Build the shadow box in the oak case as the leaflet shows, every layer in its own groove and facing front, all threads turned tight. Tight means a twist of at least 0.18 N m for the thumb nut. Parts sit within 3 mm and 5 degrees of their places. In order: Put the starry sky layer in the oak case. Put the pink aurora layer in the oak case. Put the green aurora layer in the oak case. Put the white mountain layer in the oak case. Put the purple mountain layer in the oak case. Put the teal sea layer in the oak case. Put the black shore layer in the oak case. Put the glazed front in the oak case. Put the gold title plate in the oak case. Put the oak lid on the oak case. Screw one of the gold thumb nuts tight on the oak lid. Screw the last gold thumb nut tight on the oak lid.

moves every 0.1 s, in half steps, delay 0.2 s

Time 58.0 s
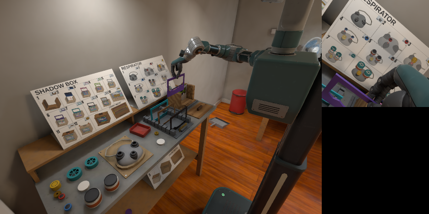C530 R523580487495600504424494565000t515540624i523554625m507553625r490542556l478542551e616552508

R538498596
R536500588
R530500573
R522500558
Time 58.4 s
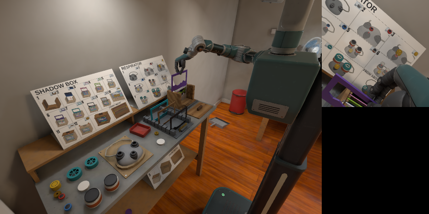C530 R531580508495600504424493565000t515540624i523554625m507553625r490542556l478542551e631554510

R515498537
R510498522
R504498509
hold
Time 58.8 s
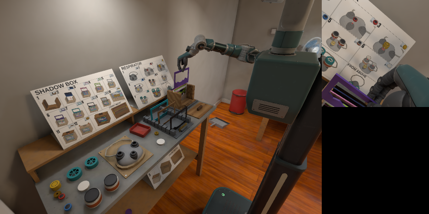C530 R536581521495600504424493565000t515540624i523554625m507553625r490542556l478542551e638554509

hold
hold
hold
R503518497501496498500
R505534497503492497500
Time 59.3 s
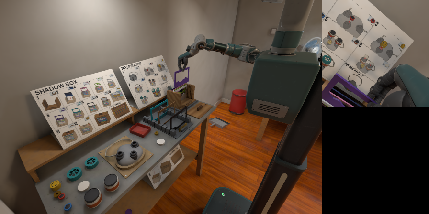C530 R536580523495600504424493565000t515540624i523554625m507553625r490542556l478542551e638554509

R503536497501492498500
R501524498
R499516496
R501512496
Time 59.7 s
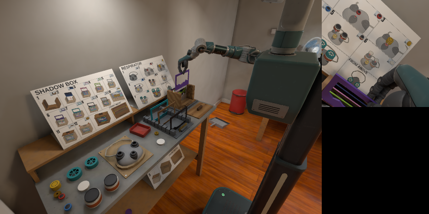C530 R537586523496600505421494561000t515540624i523554625m507553625r490542556l478542551e640556509

R501510496
R501510498
hold
hold
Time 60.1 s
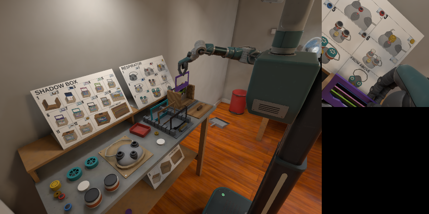C530 R537589523496600505421494561000t515540624i523554625m507553625r490542556l478542551e640557509

hold
R499512496
R500528498
R501548498
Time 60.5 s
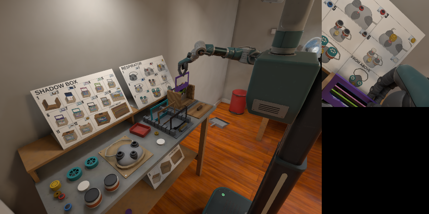C530 R537590523496600505421494562000t515540624i523554625m507553625r490542556l478542551e641557509

R501560498502500500500
R501570498
R501574498
R501566498
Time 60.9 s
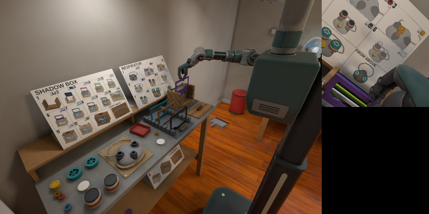C530 R537600523496600505421494561000t515540624i523554625m507553625r490542556l478542551e641560508

R501550496
R501532498
R501518498t501510496i499496498m499495497r500501500
R501508498t500503499i500499499m500498499r500501500
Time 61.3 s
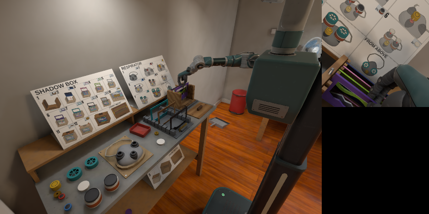C530 R537613523496600505421494561000t515540624i523554625m507553625r490542556l478542551e642564508

Rt500499500i500501500m500501500r500499500
Rt500499500i500501500m500501500r500499500
Rt500499500i500502500m500502500
R500498498t500498500i500503500m500503500
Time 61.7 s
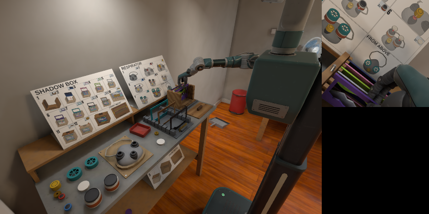C530 R537614523496600505421493561001t516538624i523555625m507554625r490542556l478542551e642565507

Rt500497500i500504500m500504500
Ri500504501m500504501
Ri500504501m500504501
Ri500504501
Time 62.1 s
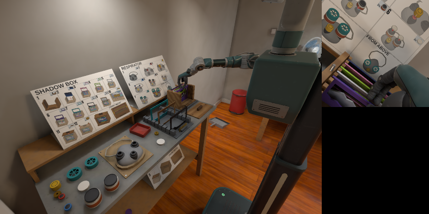C530 R537614523496600505421494561006t516536624i523557624m507556625r490542556l478542551e642565507

Ri500504501
Ri501505501
Rm501502501
hold
Ri501505502
R500498498
R499488496
R497474495
R490458484501500504500i501500500r500500502l500499501
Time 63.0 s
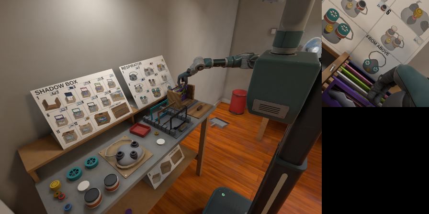C530 R537614523496600505421494561008t516535624i523558625m507559625r490542556l478542551e642565507

R480452470504500507500i500497500m499500500r500499504l500498504
R465462447507502513500i500497499r500497504l501497504
R448478430510502516500t499500500m499499499r500499506l501499505
R440490420511502518500
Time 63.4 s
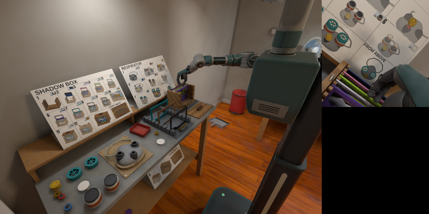C530 R535607521493600506422491561010t516535624i524561626m507560626r490541558l478541552e641564508

R437496417511502518500r500501503l500500503
R438498414510502516500r500500502
R436500415507502511500r500500502l500500502
R435500417500502502500
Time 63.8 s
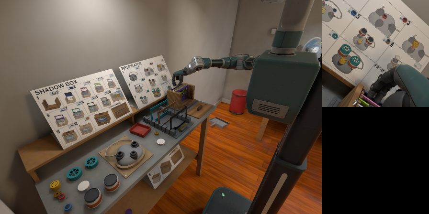C530 R523604506482597513424477562009t515535624i524559625m506559625r490540564l479540557e631568508

R433502417494502493500
R433502417491500488500
R433504417490500484500
R436512421488502482500
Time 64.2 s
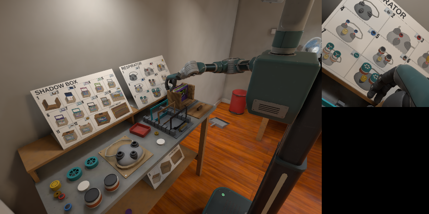C530 R510604490479597515426475562009t515535624i524559625m506559625r490540566l478539559e613573504

R439524426488502482500
R459546450490502486500
R479560474493500489500
R496562493
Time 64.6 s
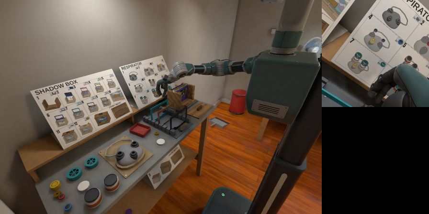C530 R497607474491599507424489565009t515535624i524559625m506559625r490540566l478540559e592573496

R501550496498500499500
R501532498
R499518496
hold
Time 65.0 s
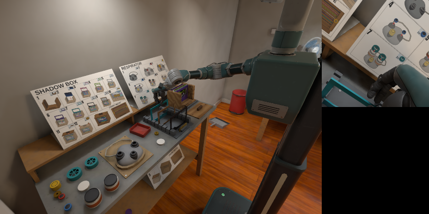C530 R495619471496600503424495565009t515535624i524559625m506559625r490540566l478540559e589577493

hold
hold
R498498500
R496498501502500500500t500503500i500498500m500498500
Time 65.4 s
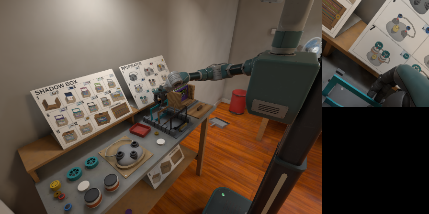C530 R494621471496600503424495565009t515535624i524559625m506559625r490540566l478540559e589578492

R496498501t500505500i500496500m500496500
Rt500505500i500496500m500496500
Rt500501500i500496500m500496500
R500496498i500495500m500496500
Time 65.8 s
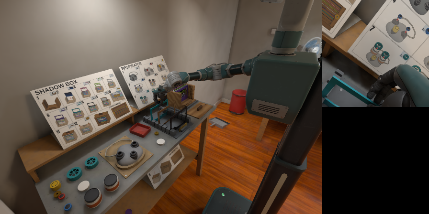C530 R494621471496600504424495565004t515537625i524556625m506556625r490540566l478540559e589578492

R500482498t500502499i500497500m500498500
R499464496t501509498i499499499m500499499
R501438496t501515496i498498498m500497498r500500497l501500498
R501420496t501515495i498496498m500496497e491470506
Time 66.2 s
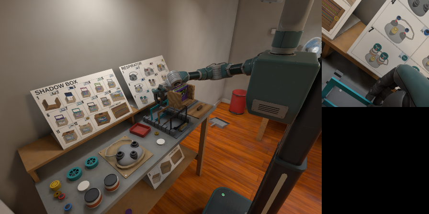C530 R494619471496600504424495565001t515537625i524552625m506553625r490540566l478540559e589577492

R501400498t501512495r500500497l501500497
R501390496m499495498r500500497
R504382499i499494498r500500497l500500498
R510388506500500500500r500500497l500500498
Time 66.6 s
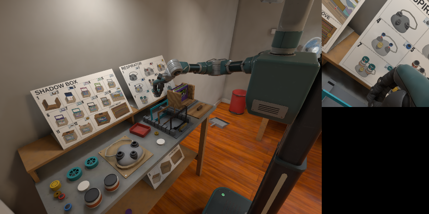C530 R494602471496600504424494565000t515545623i523553625m506552624r490540562l479540557e587571494

R532412531r500500497l500500498e524466521
R557442558t501507498i499497499m500498499l500501498
R575474579500500502500t500501500i500500499m501501500r500501497l500501498
R580492584i500500499r499502499l500501499
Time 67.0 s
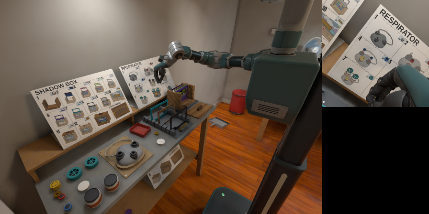C530 R498582476496600504424494565000t515545623i523552625m506551624r490540559l479540554e587560496

R580500584i500499500r499501501
R579500582m500499500l500500501
R577500582r500500502l500499502
R579500582502500500500
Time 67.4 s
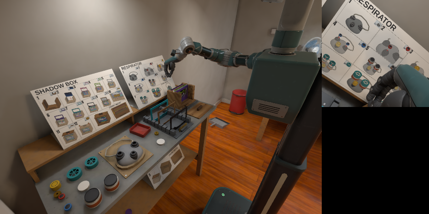C530 R514580493495600504424493565000t515544624i524554625m507553625r490541558l478541553e606560505

R576500578r500500501l501500501
R572500575r500500501
R560498562500500502500
R549500548
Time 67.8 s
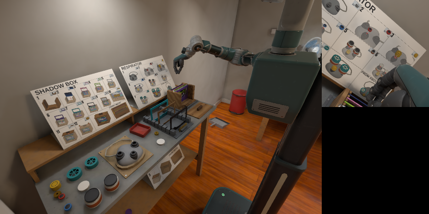C530 R529580510495600505424493565000t515544624i523553625m506553625r490541560l478540554e626559509

R532498531
R519500520
R508500506
hold
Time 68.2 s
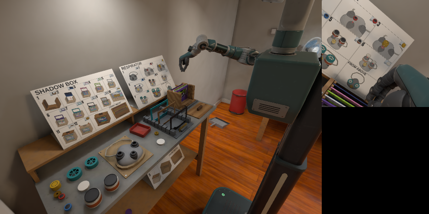C530 R538580520494600505424493565000t515544624i523553625m506553625r490541560l479540555e639558509

R501498496
hold
R501496498
R499484496t500499500i500501500m500501500r500500501l500500501
R496476493t500493500i500505500m500506500r500500502l501499503
R482488476503500503500t500489500i501508500m500508500
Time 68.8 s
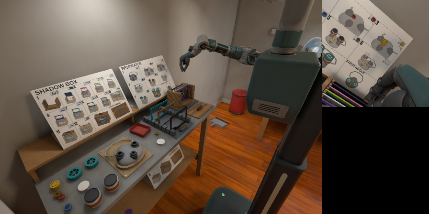C530 R539580521495600505424493565000t515544624i523553625m506553625r490541560l479540555e640558509

R465508457506500507500i500507500m500507500r500500502l500499504
R450528438509500510500r500500502l500500502
R442534430510500516500r500500502l500500502
R436538423511500518500
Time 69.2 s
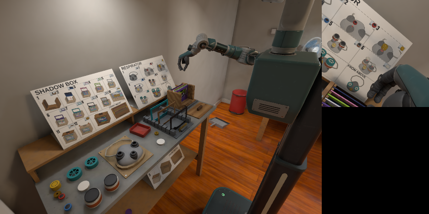C530 R535579517492599506425490565011t515534624i524560625m506560625r490541563l479539558e637558509

R436538421512500518500r500499501
R434540421510500514500r500499501e435546487
R434542423
R435544425498500499500
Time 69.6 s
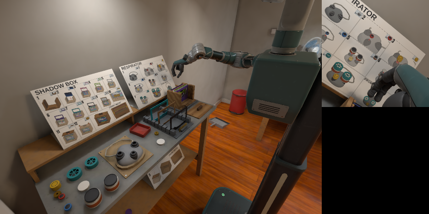C530 R523586503481597514427477564014t515532624i523562625m506562625r490541565l479539560e626565508

R433542426494500491500r500500501
R433544426492500485500
R433544426492500483500
R436552429490500484500
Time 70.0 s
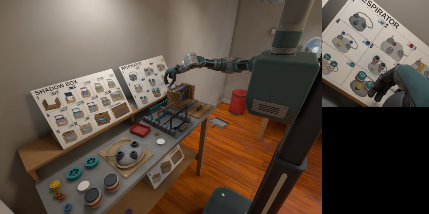C530 R509595488480597513427476564014t515532624i523562625m506562625r490540566l479539560e609572504

R442558438490500486500e427524454
R461568458491500488500e454532462
R480570478494500491500
R496566493497500495500
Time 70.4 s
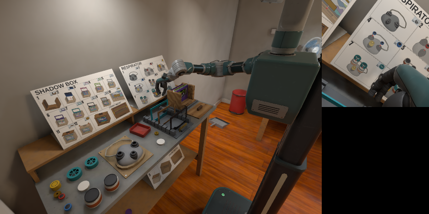C530 R496605474492599507425489565014t515532624i523562625m506562625r490540566l479539560e591575495

R501552496
R501534498
R500518498500500500500
R500508498
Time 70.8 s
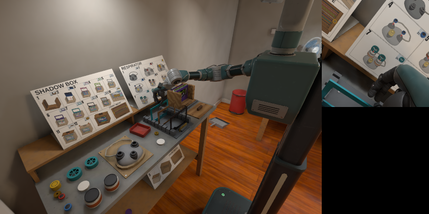C530 R494618471496600504424495565014t515532624i523562625m506562625r490540566l479539560e589580491

hold
hold
hold
Rt500503500i500496500m500496500
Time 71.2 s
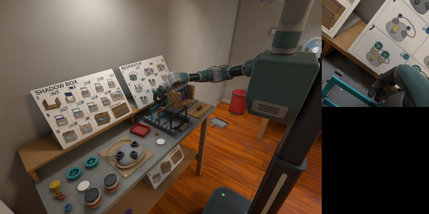C530 R494621471496600504424495565014t515532624i523562625m506562625r490540566l479539560e589581491

hold
Ri500495500m500496500
Rt500503500i500495500m500496500
Ri500495500m500496500
Rt500503501i500495500m500496500
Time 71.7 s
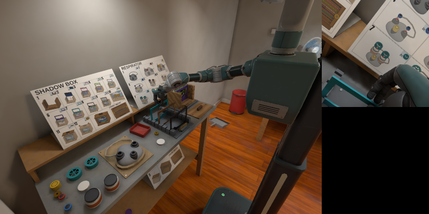C530 R494621471496600504424495565007t515535624i524557625m506557625r490540566l479539560e589581491

Rt500498500i500496500m500495500
Rt500502499i500499499m500500499r500500499
Rt501508497i499497498m499498498r500500497l500500498
Rt501514495i499496497m499497497
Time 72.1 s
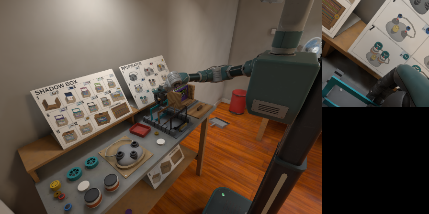C530 R494621471496600504424495565002t515535624i524552626m507552625r490540566l479539560e589581491

Rm500496498r500500497l501500497
Ri498495498m500495498r500500497
Ri498494498r500500497l501501497
Rt501511497r500500497
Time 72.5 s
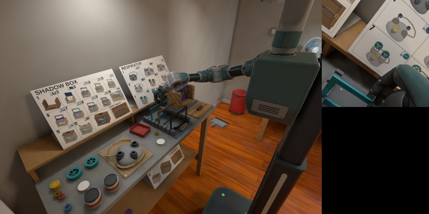C530 R494621471497600504424495565000t515539623i524552624m506552624r490540563l479539557e589581491

Rr500500497l500500498
R501492498r500501497l500500498
R501482496
R499464496t501511496r500501498l500501498
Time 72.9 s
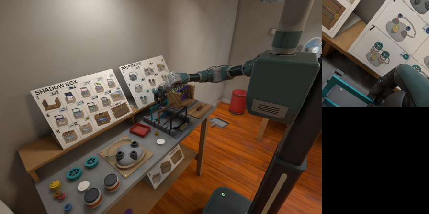C530 R494621471496600504424495565000t515538624i523552625m506552624r490540559l479540554e589581491

R499448496
R501428496
R501410496r499501499l500501499e487464505
R501396498e483458504
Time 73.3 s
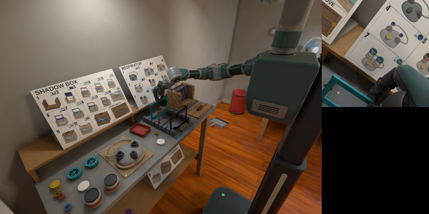C530 R494613471496600504424495565000t515539624i523552625m506552624r490541557l479541552e588578492

R501392496
R507396502
R518400516
R538424540500500502500
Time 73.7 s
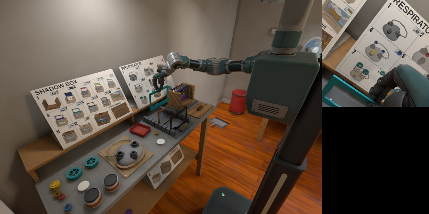C530 R494593471496600504424495565000t515539624i523552625m506552624r490542556l478542551e585570493

R558458560e560492537
R571486573
R574496577
R574498577
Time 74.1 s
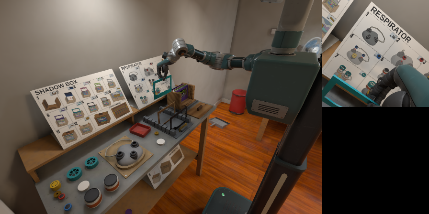C530 R503580481495600504424494565000t515539624i523552625m506552624r490542556l478542551e591562498

R574500575502500500500
R574500577
R574500577
R572500575500500502500e594502512
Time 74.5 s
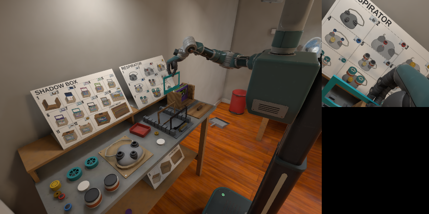C530 R518580497495600505424494565000t515539624i523552625m506552624r490542556l478542551e610563506

R569500572e586504506
R563500563i499495498m499494497r500501500
R551500551
R536500537
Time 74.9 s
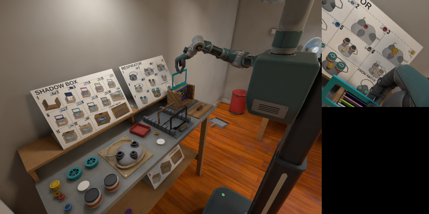C530 R532580513495600505424493565000t515539624i523552625m506552624r490542556l478542551e628563509

R524500523
R513498511
R505498503502500500500
hold
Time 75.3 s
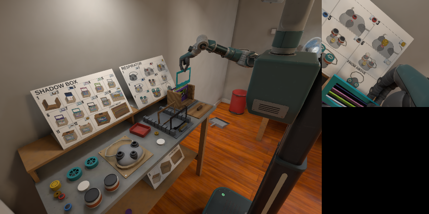C530 R539581521495600504424493565000t515539624i523552625m505552624r490543556l478542551e638562508

hold
hold
R501516496502498500500
R501532498502496500500
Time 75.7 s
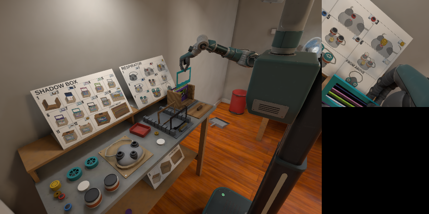C530 R539581521495600505424493565000t515539624i523552625m505552624r490543556l478542551e639562508

R500536498502496500500t500510496
R500524498
R499516496
R501512496
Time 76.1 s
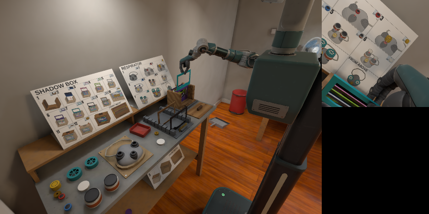C530 R539586521495600506423492563000t515538624i523552625m505552624r490543556l478542551e640563508

R501510496
R501510498
hold
hold
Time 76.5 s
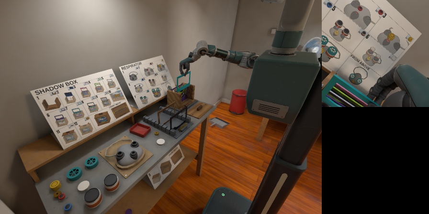C530 R539589521495600506423492563000t515538623i523552625m505552624r490543556l478542551e641564508

hold
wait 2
R499512496
R499528496
R501548498
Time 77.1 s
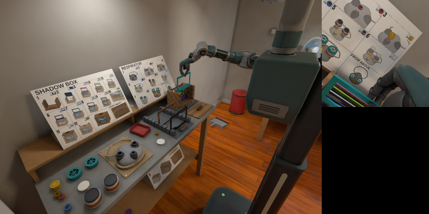C530 R539590521495600506423492563000t515538623i523552625m505552624r490543556l478542551e641565508

R501560498
R501572498
R501574498
R501564498
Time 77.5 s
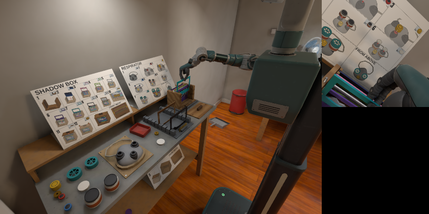C530 R539600521495600506423492563000t515538623i523552625m505552624r490543556l478542551e643567507

R501550498
R501532498
R501518498t500507498i499496499m500495497
R501508498t500503499i500499499m500498499
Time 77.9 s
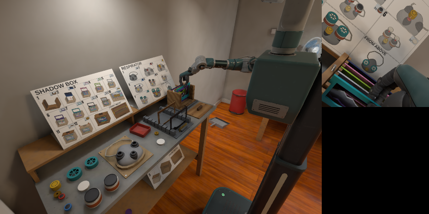C530 R539612521495600506423493563000t515538623i523552625m505552624r490543556l478542551e644572506

Rt500499500i500501500m500501500
Rt500499500i500502500m500502500
Rt500498500i500502500m500502500
Ri500502500m500502500
